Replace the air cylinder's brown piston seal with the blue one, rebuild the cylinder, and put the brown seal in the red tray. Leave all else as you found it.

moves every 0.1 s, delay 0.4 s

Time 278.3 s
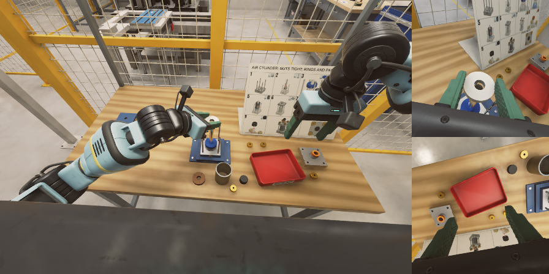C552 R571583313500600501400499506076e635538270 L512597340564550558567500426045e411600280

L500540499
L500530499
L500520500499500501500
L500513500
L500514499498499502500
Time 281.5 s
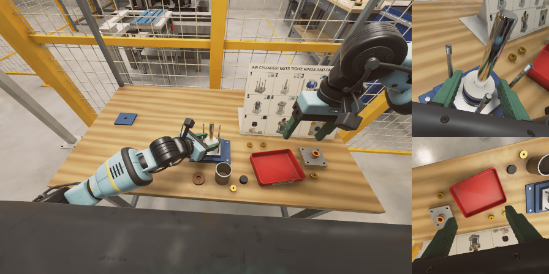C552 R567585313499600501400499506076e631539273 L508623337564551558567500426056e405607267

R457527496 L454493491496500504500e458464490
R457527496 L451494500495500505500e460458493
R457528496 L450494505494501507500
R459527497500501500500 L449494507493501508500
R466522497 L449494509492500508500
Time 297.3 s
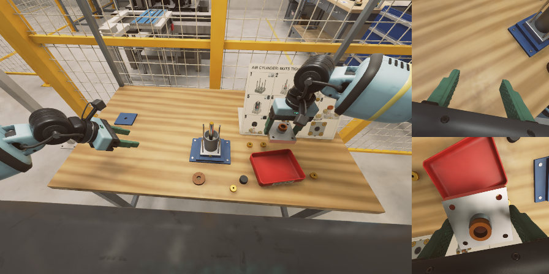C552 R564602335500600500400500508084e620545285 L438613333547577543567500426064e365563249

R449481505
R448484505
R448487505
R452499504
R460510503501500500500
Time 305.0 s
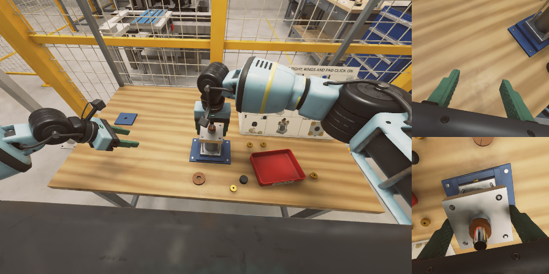C552 R511612339500600501400500509084e578551302 L438612333547577543567500426064e365563249

hold
hold
hold
hold
hold
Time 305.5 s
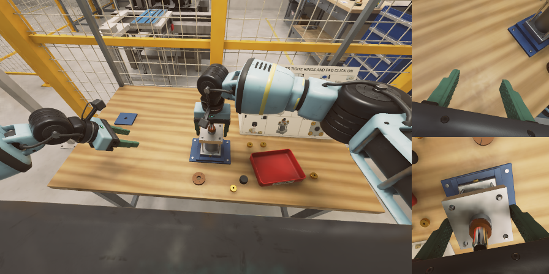C552 R511612339500600501400500508095e578551302 L438612333547577543567500426064e365563249

R500485500500503500500
R500468500500506500500
R500459500500511500500
R502459500499516500460
R515466502500520500460
R530479505500523500460
R541499506500525500468e532496493
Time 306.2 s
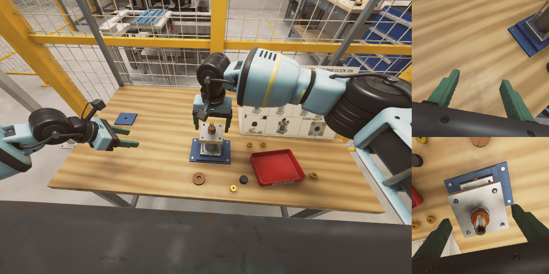C552 R511601339500600501402500518095e578546302 L438612333547577543567500426064e365563250

R546516506500527500500e536505491
R545528506500528500500e534513491
R542534506499528500500e530517490
R538537506500526500500e525518490
R534540505500524500500e521519490
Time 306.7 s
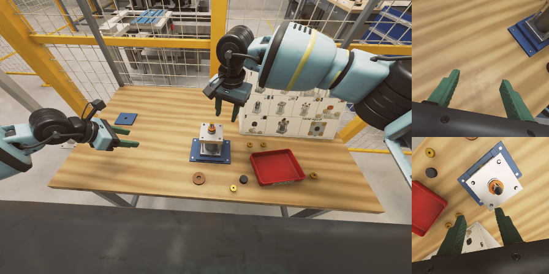C552 R527594342500600501420499559043e592542299 L438613333547577543567500426064e365563250

R530545503500521500500
R525545504500518500500
R518540503500513500500
R512531502500508500500
R506516501
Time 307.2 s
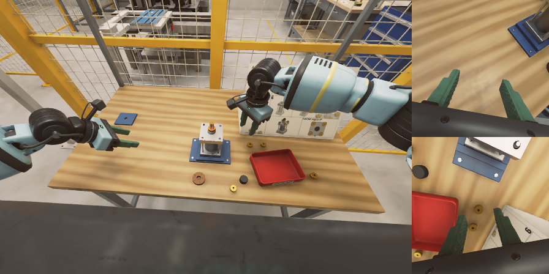C552 R548616345500600500456500590043e605552294 L438613333547577543567500426064e365563249

R502505500
hold
hold
R500512500
R500524500
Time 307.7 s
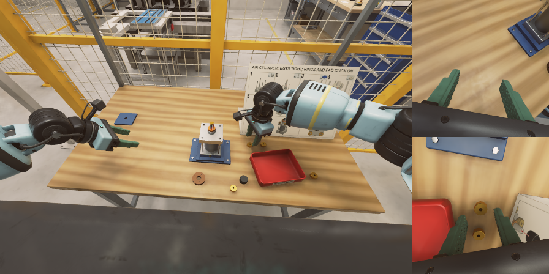C552 R554629346500600500469500595043e607559292 L438612333547577543567500426064e365563249

R500525499
R500518500501500500500
R499511500
hold
hold
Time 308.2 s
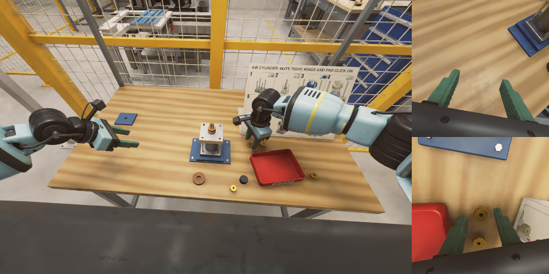C552 R554637346500600500469500595043e606563292 L438613333547577543567500426064e365563249

hold
R501500500500500500460
R501500500500500500460
R500500500500500500465
hold
hold
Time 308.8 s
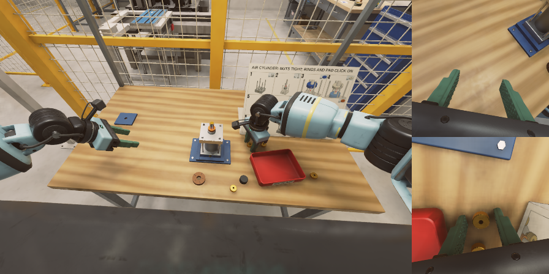C552 R554640346500600501469499595036e605564292 L438613333547577543567500426064e365563250

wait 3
R500489500500496500500
R499477500500491500500
R495465498500485500500
R490459496500479500500
R483457493500473500500
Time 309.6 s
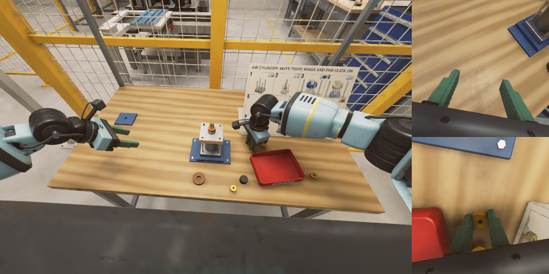C552 R554640346500600500468500595024e606563292 L438613333547577543567500426064e365563249

R476458490499469500500
R472460489499466500500
R470461489500463500500e486477508
R469463487500462500500
R468464487500463500500
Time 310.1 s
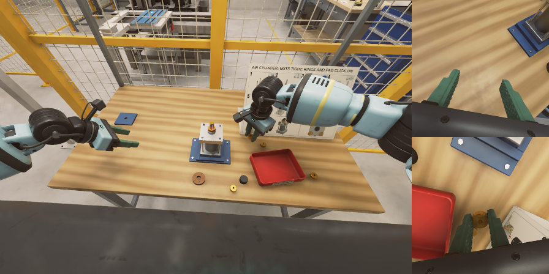C552 R548619343500600501434499575024e606553293 L438612333547577543567500426064e365563250

R467466487499464500500
R467469487500467499500
R469484487500471500500
R473502488500476500500
R485519493500483500500
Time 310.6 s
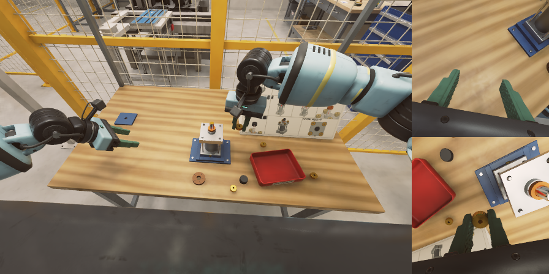C552 R531598336500600501401499515024e596542298 L438613333547577543567500426064e365563250

R495527498500489500500
R500520500
hold
hold
hold
